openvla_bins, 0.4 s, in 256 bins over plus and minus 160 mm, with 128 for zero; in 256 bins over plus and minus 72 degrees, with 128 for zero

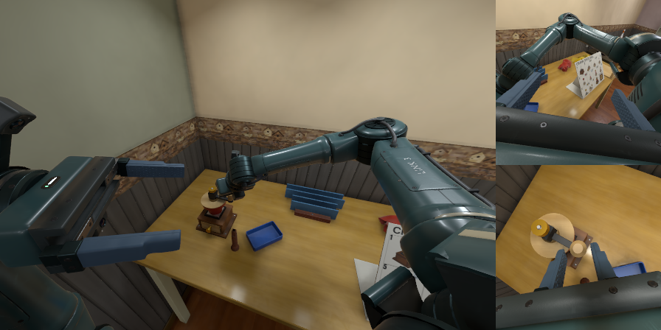R -60 99 600, -22 41 89, 93 -20 32, 38. L -94 41 210, 94 4 34, 27 54 -80, 110. Base. Camera 617, 0 -84 -54

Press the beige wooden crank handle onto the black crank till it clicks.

182 142 118 129 120 123 163 128 128 128 128 128 128 255 128 128 128
